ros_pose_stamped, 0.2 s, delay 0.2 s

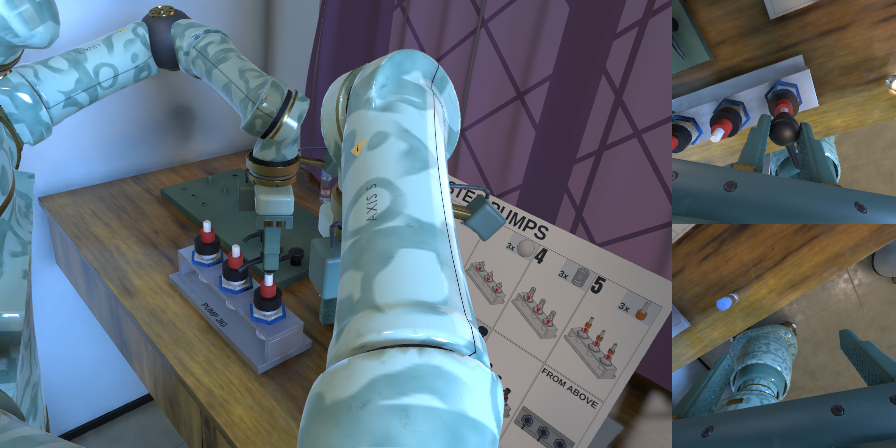R 441 -233 283, 0 0 -100, 0 -100 0, 110. L 469 100 168, 0 0 -100, -24 -97 0, 28. Base. Camera 259 -546 614, 37 78 -50, 92 -39 8
right_pose: {position: {x: 0.4414, y: -0.2335, z: 0.2831}, orientation: {x: -1.000, y: 0.000, z: 0.001, w: 0.000}}
right_gripper: {position: 0.1100}
left_pose: {position: {x: 0.4690, y: 0.0995, z: 0.1684}, orientation: {x: 0.993, y: -0.119, z: -0.002, w: 0.002}}
left_gripper: {position: 0.0281}
base: {forward: 0.0000, left: 0.0000, turn_left: 0.000}

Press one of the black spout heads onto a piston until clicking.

right_pose: {position: {x: 0.4414, y: -0.2333, z: 0.2831}, orientation: {x: -1.000, y: 0.000, z: 0.001, w: 0.000}}
left_pose: {position: {x: 0.4680, y: 0.0994, z: 0.1582}, orientation: {x: 0.993, y: -0.119, z: 0.001, w: -0.002}}
left_gripper: {position: 0.0000}
base: {forward: 0.0000, left: -0.0002, turn_left: 0.000}
